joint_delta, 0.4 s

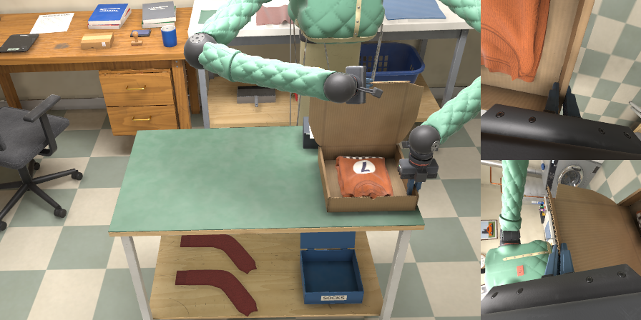R joints 74 36 -79 97 -36 84 -11, 656 3 347, -73 57 -37, 45 0 -89, 2. L joints 74 35 -96 87 -104 73 56, 834 148 41, 1 0 -100, 0 100 0, 9. Torso joints 789. Base. Camera 2058 -354 1165, -78 -3 -62, -1 100 -4

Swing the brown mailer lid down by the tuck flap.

R500499500499503504501498 L500491504477511504485491 B500500500
